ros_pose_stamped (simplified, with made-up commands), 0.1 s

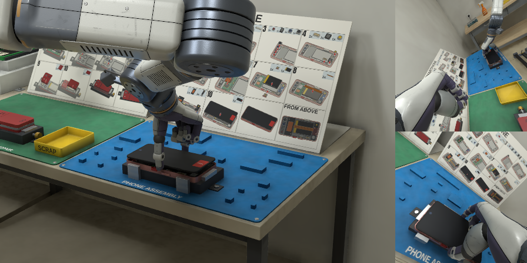R 467 -365 48, 0 3 -100, 97 -23 0, 51, tips 15 2 125, 15 91 125, 6 45 63, -10 43 56, -22 41 51. L 675 9 266, -5 -20 -98, -3 98 -20, 0, tips 14 -39 123, 21 -48 125, 4 -49 124, -12 -51 122, -28 -53 110. Base. Camera -652 -806 561, 88 31 -36, 32 -95 -1
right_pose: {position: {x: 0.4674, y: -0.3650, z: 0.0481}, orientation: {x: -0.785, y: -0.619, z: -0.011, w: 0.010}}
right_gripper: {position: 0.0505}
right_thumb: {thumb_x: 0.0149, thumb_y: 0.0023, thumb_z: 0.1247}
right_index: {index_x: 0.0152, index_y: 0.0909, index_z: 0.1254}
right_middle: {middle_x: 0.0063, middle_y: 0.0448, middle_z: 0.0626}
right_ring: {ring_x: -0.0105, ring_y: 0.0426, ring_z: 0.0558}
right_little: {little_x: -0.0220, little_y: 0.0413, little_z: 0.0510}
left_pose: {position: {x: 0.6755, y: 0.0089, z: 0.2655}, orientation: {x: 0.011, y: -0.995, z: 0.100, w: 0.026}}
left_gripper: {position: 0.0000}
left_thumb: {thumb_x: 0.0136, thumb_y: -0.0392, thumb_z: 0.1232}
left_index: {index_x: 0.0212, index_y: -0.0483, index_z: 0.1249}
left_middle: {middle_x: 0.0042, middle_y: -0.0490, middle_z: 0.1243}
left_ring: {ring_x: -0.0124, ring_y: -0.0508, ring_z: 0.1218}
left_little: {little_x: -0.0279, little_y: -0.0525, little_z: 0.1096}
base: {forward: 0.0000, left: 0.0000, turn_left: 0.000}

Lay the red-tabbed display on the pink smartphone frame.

right_pose: {position: {x: 0.4674, y: -0.3650, z: 0.0461}, orientation: {x: -0.785, y: -0.619, z: -0.011, w: 0.010}}
right_gripper: {position: 0.0354}
right_thumb: {thumb_x: 0.0149, thumb_y: 0.0173, thumb_z: 0.1247}
right_index: {index_x: 0.0160, index_y: 0.0758, index_z: 0.1255}
right_middle: {middle_x: 0.0064, middle_y: 0.0448, middle_z: 0.0626}
right_ring: {ring_x: -0.0107, ring_y: 0.0428, ring_z: 0.0555}
right_little: {little_x: -0.0213, little_y: 0.0405, little_z: 0.0517}
left_pose: {position: {x: 0.6756, y: 0.0090, z: 0.2654}, orientation: {x: 0.011, y: -0.995, z: 0.100, w: 0.026}}
left_thumb: {thumb_x: 0.0141, thumb_y: -0.0424, thumb_z: 0.1223}
left_index: {index_x: 0.0215, index_y: -0.0509, index_z: 0.1248}
left_middle: {middle_x: 0.0042, middle_y: -0.0487, middle_z: 0.1242}
left_little: {little_x: -0.0278, little_y: -0.0525, little_z: 0.1096}
base: {forward: 0.0001, left: 0.0002, turn_left: 0.000}
